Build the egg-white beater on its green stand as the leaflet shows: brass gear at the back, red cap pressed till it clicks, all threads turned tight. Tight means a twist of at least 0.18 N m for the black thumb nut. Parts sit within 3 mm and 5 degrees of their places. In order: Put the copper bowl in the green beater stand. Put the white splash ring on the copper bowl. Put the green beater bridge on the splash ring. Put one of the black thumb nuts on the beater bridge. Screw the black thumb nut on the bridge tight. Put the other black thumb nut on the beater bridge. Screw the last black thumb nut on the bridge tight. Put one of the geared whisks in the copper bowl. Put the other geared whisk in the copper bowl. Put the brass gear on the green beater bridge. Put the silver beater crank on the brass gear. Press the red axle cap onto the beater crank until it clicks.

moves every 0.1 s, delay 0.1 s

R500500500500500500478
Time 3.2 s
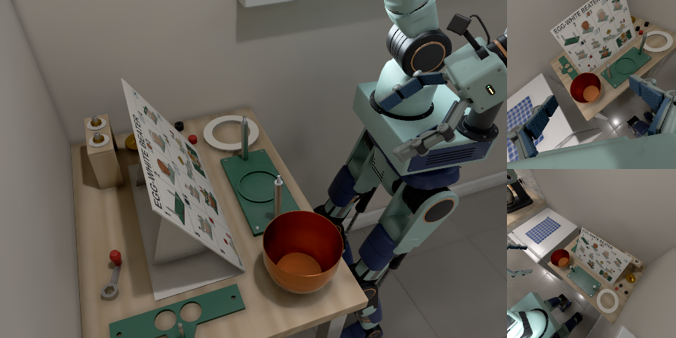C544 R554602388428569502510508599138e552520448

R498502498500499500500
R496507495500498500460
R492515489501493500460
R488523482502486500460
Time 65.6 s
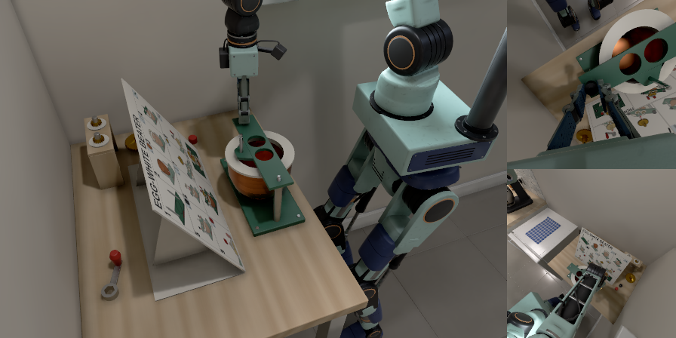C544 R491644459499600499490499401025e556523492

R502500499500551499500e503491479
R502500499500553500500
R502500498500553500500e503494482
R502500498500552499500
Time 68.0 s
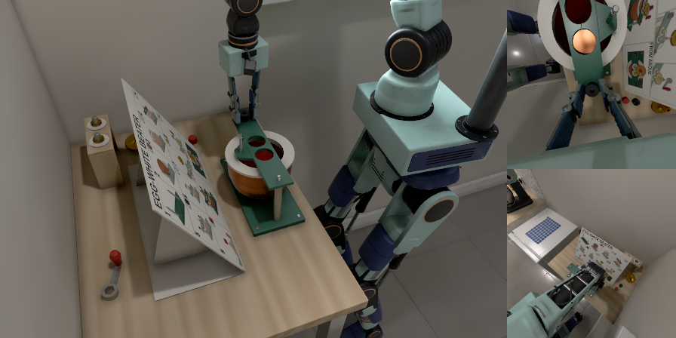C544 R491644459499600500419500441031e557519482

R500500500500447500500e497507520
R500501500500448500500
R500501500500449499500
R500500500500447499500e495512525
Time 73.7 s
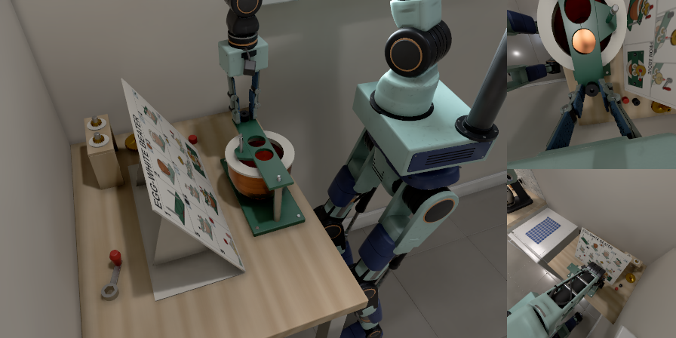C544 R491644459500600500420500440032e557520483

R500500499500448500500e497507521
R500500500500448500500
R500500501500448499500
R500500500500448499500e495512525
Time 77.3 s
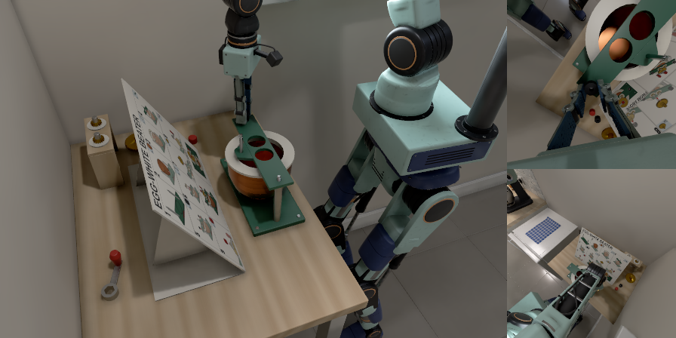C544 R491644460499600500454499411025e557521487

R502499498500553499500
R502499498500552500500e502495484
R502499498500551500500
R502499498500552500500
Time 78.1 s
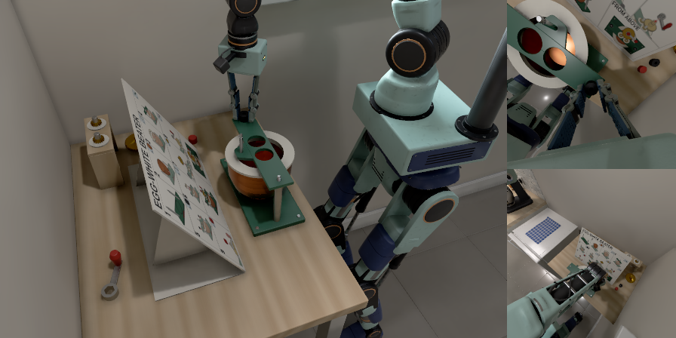C544 R491644460500600500409500541025e558518475

hold
hold
R500499498499499500510
R500499498499499500506
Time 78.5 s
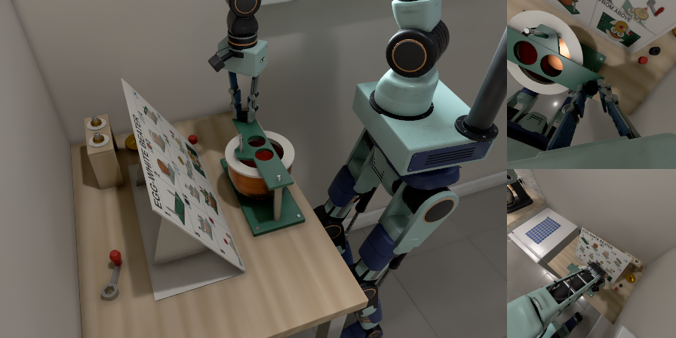C544 R491644460500600500411500545026e558518475

R500499498500499500500
hold
R500500500500496500500
R501500500500478500500
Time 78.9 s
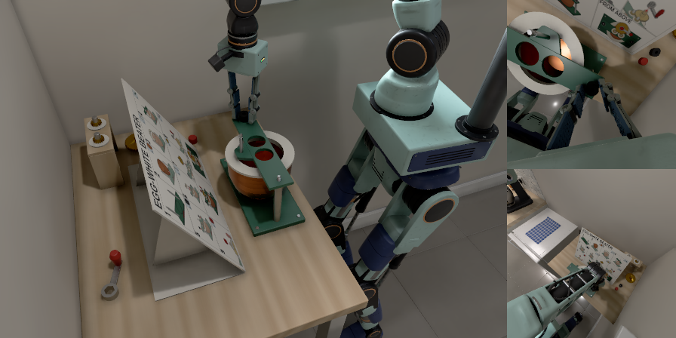C544 R491644459499600500410500543032e558518475

R501500500500459500500
R500500500500450500500e499503512
R500500500500448500500
R500500500500447500500
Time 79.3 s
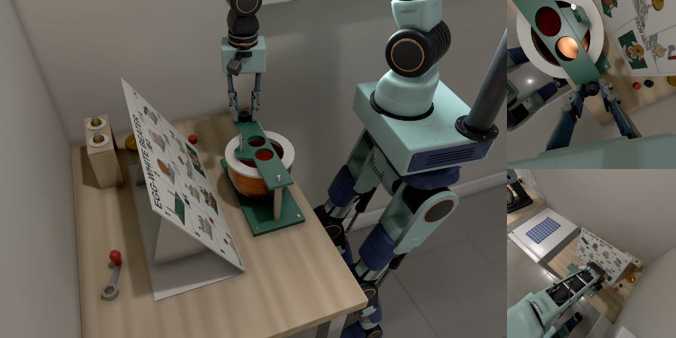C544 R491644459499600500403499476032e558519479

R500501500500447500500e497505517
R500501500500447500500
R500500501500448499500
R500500500500447499500e496508521
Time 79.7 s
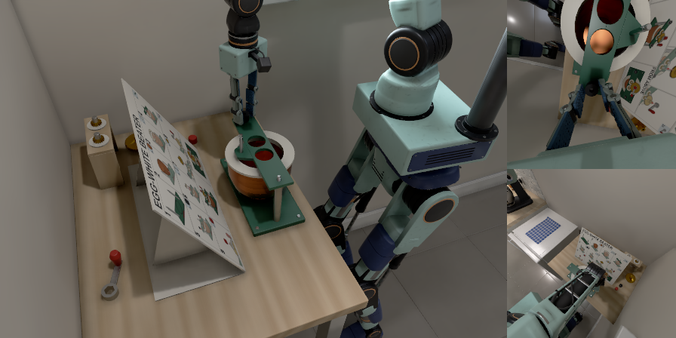C544 R492644459500600500448500415032e557521486

R499500500500447500500
R500500500500449500500e497511524
R501500500500449500500
R500500500500448500500
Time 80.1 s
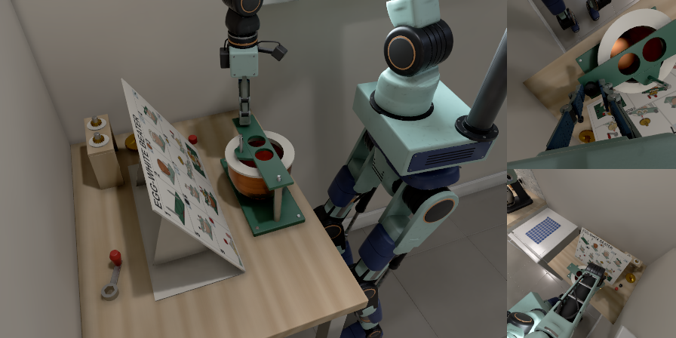C544 R491644459499600500524500403032e555525496

R500500500500448500500e494516527
R499500500500448500500
R499501501500451500500
R500501500500470500500
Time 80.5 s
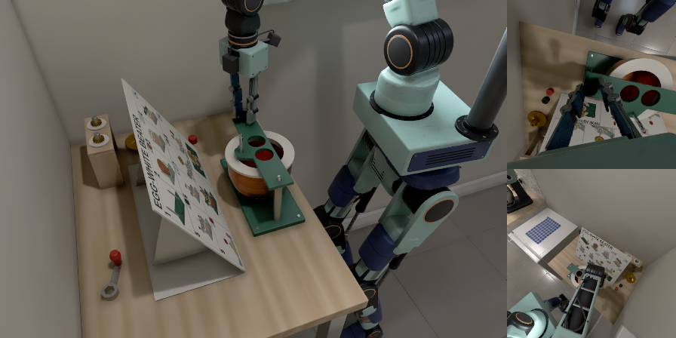C544 R491644459499600500584500446032e553532507

R501500499500488500500
hold
R500500500500501500468
hold
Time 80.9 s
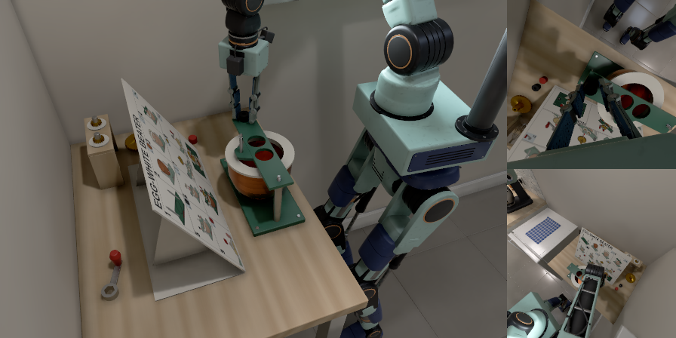C544 R491644459499600500590501456030e553533508

hold
hold
R501500499500503499500
R501500499500522499500e501494492
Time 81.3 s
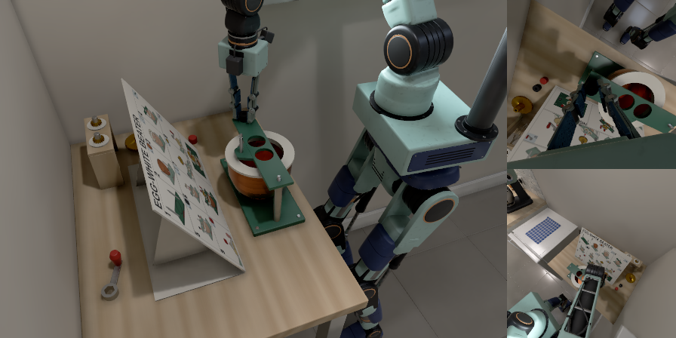C544 R491644459499600500589500454025e553533508

R501500499500542500500
R501500499500551500500
R501500499500553500500e505484474
R501500499500553500500
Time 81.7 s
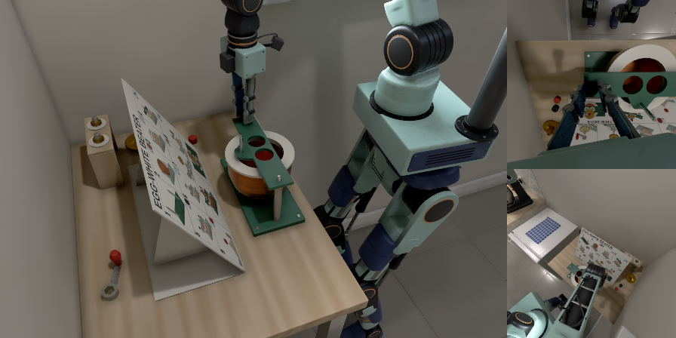C544 R491644459499600500539500408025e555527498

R501500499500553500500
R501500499500553500500e504489476
R501500499500553500500
R501500499500554500500
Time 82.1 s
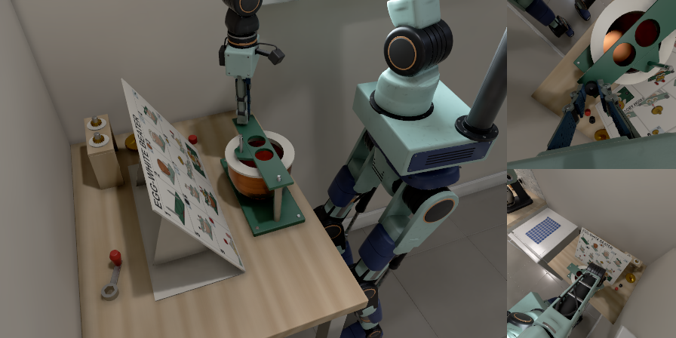C544 R491644459499600500463499407025e556522488

R501499499500553500500e503493481
R501499499500553500500
R501499499500553500500
R501499499500553500500
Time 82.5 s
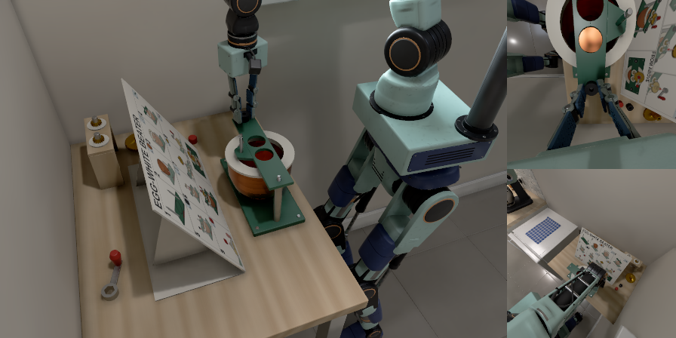C544 R491644459499600500408499460025e557519480

R501499499500553500500e502497488
R501499499500554500500
R501499499500550500500
R501499499500531500500
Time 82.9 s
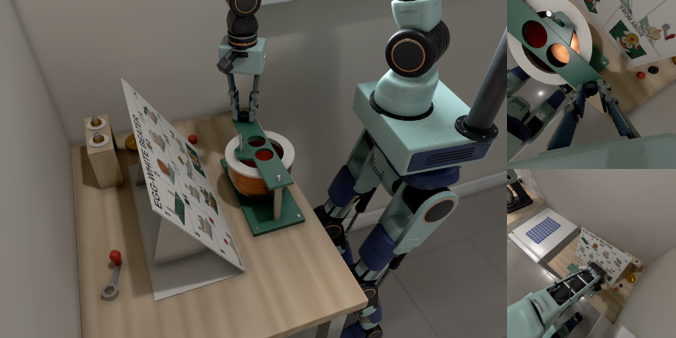C544 R491644460499600500406500535025e558518475

R501499499500512500500
hold
hold
R501499499500501500510
R501499499500501500506
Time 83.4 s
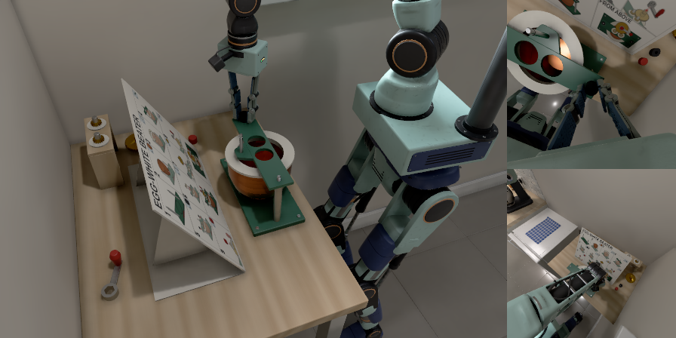C544 R491644460499600500410500544025e558518474

hold
hold
R500500500500488500500
R500500500500467500500e499502509
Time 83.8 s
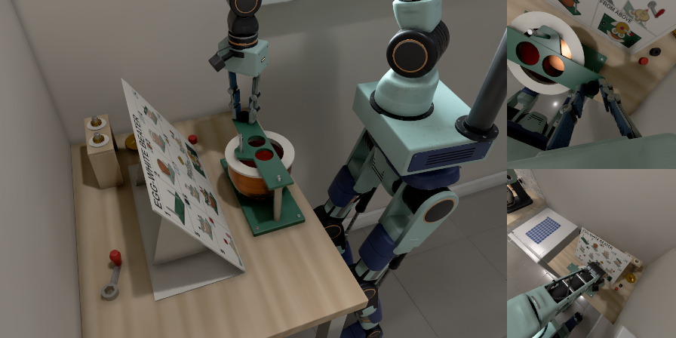C544 R491644459499600500410500543032e558518474

R500500500500453500500
R500500501500449500500
R500500500500447500500e498504514
R500500500500447500500
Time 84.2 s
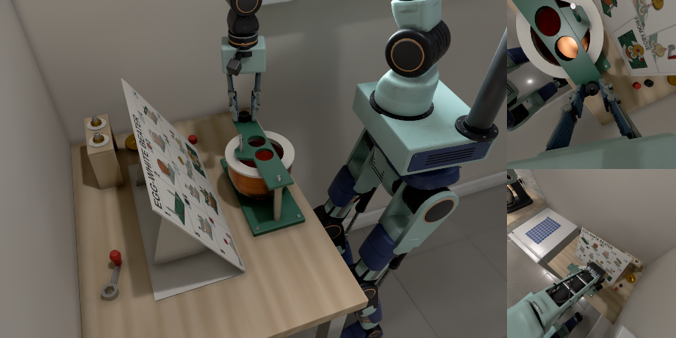C544 R492644459499600500403499476032e558519479

R499500500500447500500
R500501500500447500500e497506518
R500500500500448499500
R500500501500449499500e496509522
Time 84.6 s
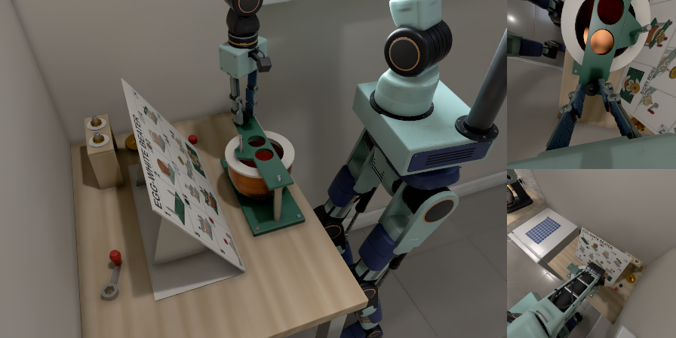C544 R491644459499600500449499414032e557521487

R500500500500449500500
R500501500500448500500e496511524
R500500500500448500500
R499500500500448500500e495515527
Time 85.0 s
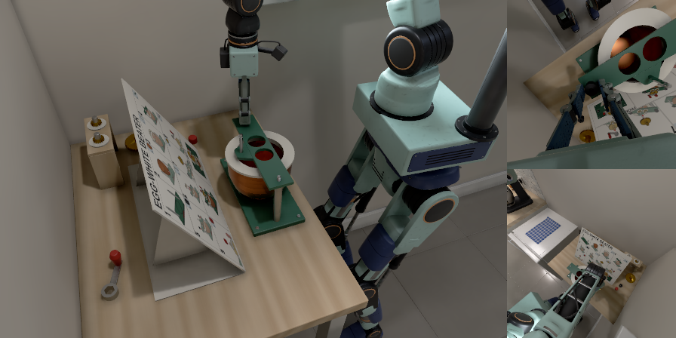C544 R491644459500600500525500403032e555526497

R500500500500449500500
R500501500500447500500
R500501500500459500500e494516521
R500500500500481500500
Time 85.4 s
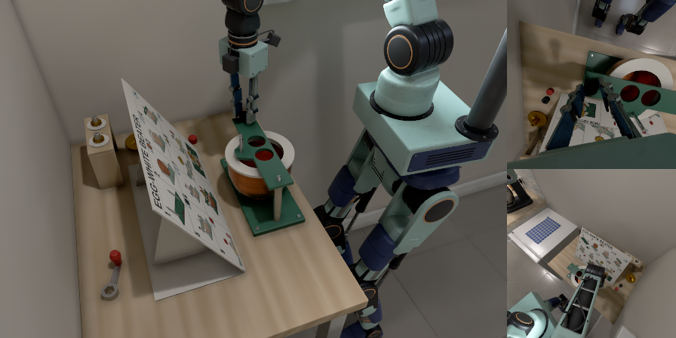C544 R491644459499600500585500447032e553533508

hold
hold
R500500499500500500468
hold
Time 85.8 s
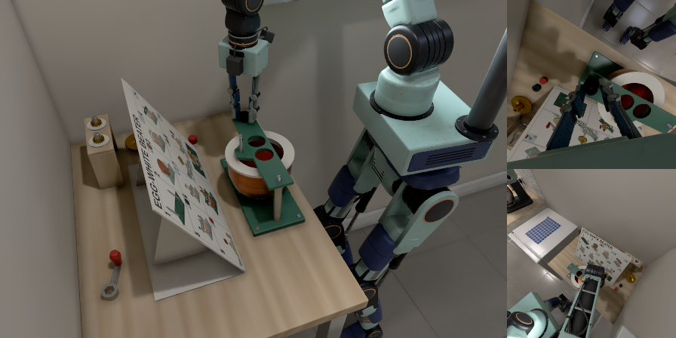C544 R491644459499600500589500455032e553533508

R500500500
hold
R501500500500512499500
R501500500500532499500
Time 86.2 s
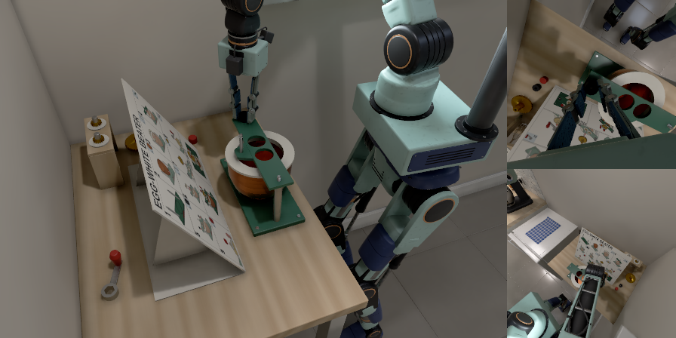C544 R491644459499600500589501454026e553533507

R501500500500546500500e505483477
R501500499500551500500
R502500499500551500500
R502500499500551500500e505487475
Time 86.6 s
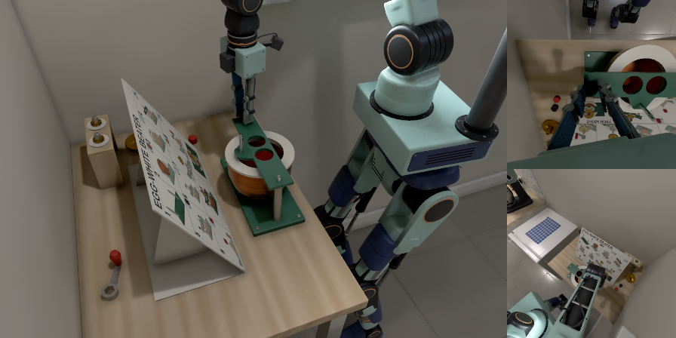C544 R491644459499600499541500409026e555525497

R502500499500551500500
R502500499500551499500
R502500499500552499500e503492479
R502500499500551500500
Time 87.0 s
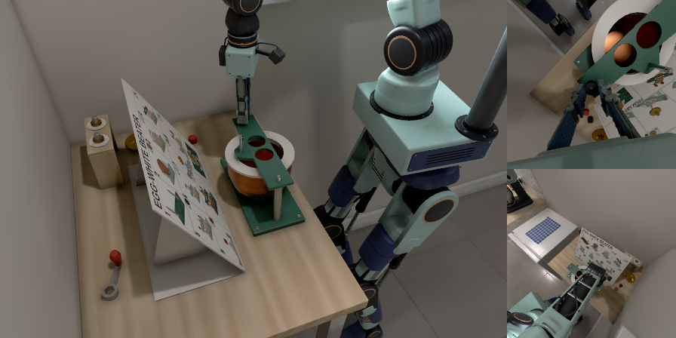C544 R491644459499600500467499406025e557521487

R502500499500551500500
R502500498500551500500e501495484
R501499498500551499500
R501499498500551499500
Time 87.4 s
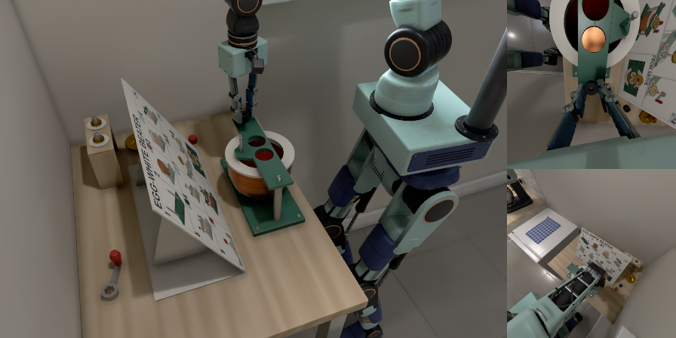C544 R491644460499600500411499455026e557519480

R501499499500540500500
R501499501500520501500
hold
hold
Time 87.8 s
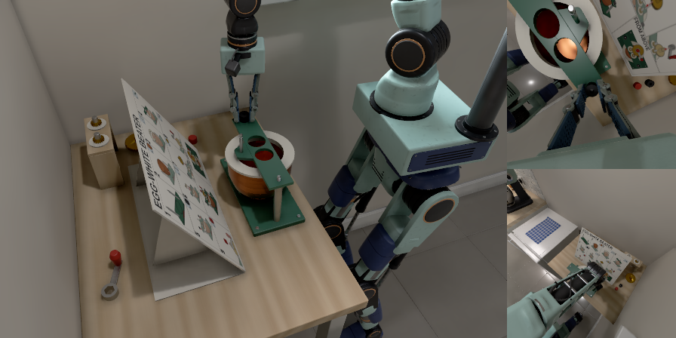C544 R491644459500600500400500499024e557518477

R501499502500500500510
hold
hold
hold
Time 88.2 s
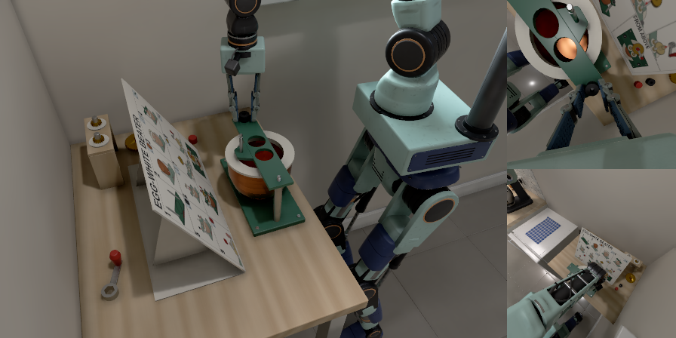C544 R491644459500600500400500499034e558518477

hold
hold
R500493500
R499486500
R498482504
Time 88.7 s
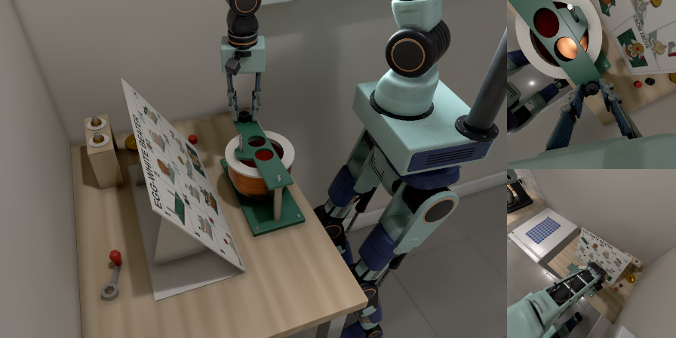C544 R491642459500600500400500499034e560517476

R494483509500497500505
R484493518500488500500e494505515
R474505525500478500507
R467517529500474499500
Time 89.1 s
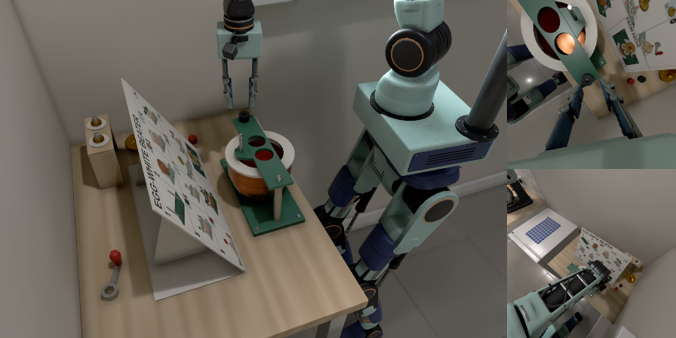C544 R487637465499600500401499486041e557519481

R462522527500474500500
R461526524500477500500
R461529523500480501504
R461531520500481501500e465535524
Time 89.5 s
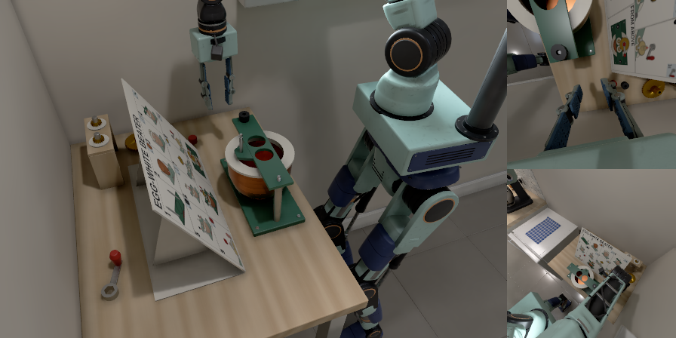C544 R471647476501600499412500452044e541532494

R461532518501482501500e466538521
R460533515501481501500
R461534511500480501500
R464535503498477499500
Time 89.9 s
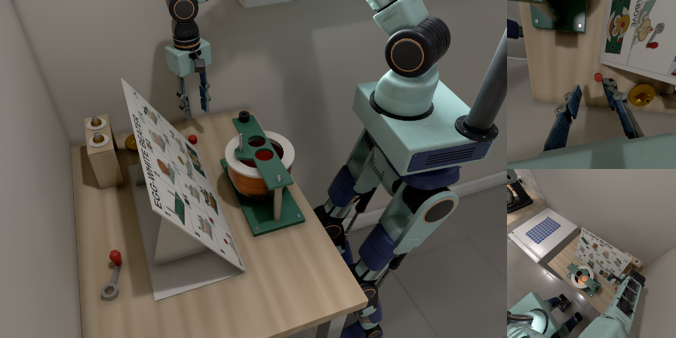C544 R454661484501600500430501429046e526550502

R470532495497475497500
R479522492497480497500
R489511492498488497500
R497503495
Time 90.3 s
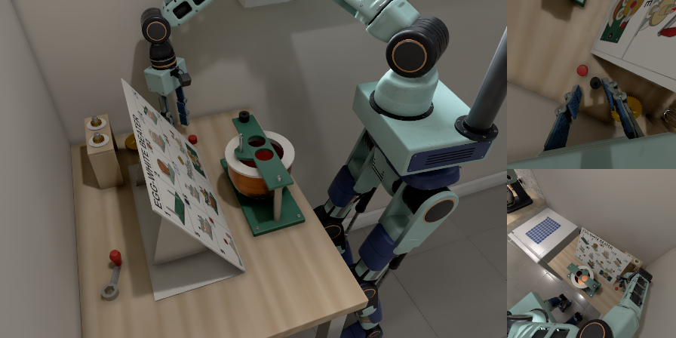C544 R443672483507600496454500411046e515565501

R499501498500498500500
hold
hold
R500505500
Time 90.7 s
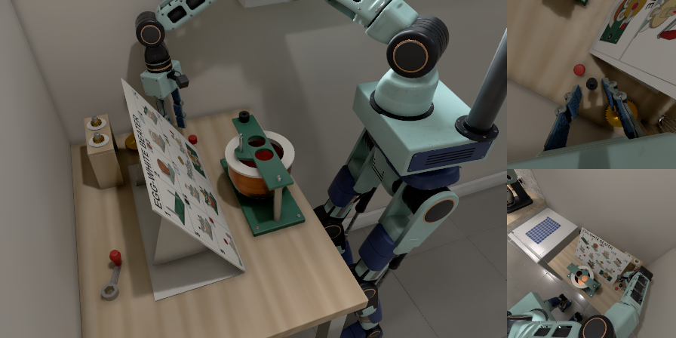C544 R442673482508600496457500410046e515566501

R500510500
R500515499
R500515499500501501500
R500512500
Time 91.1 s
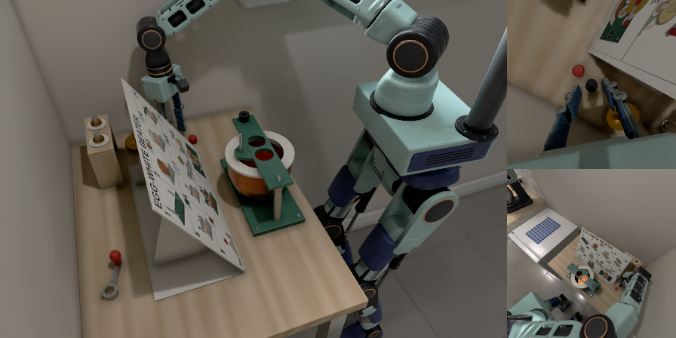C544 R442678482508600496457500410046e514568501

R501508501
hold
hold
hold
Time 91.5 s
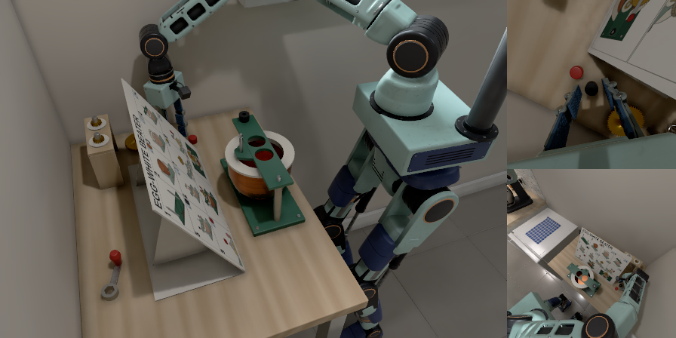C544 R443681482507600496457500410046e513569501

R499500500500500500460
R499500500500500500460
R500500500500500500460
R500500500500500500464
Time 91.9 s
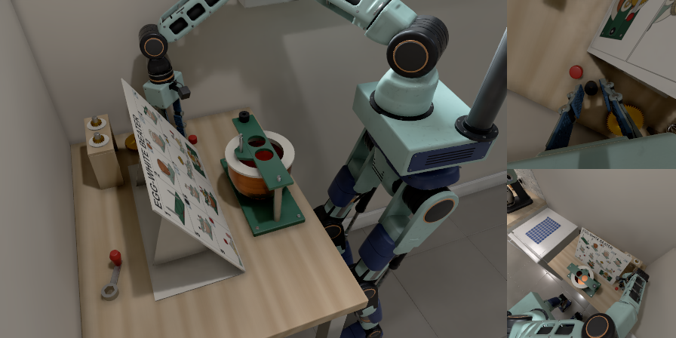C544 R442680482507600496457500410025e513569501

R500500500
Re500503503
hold
hold
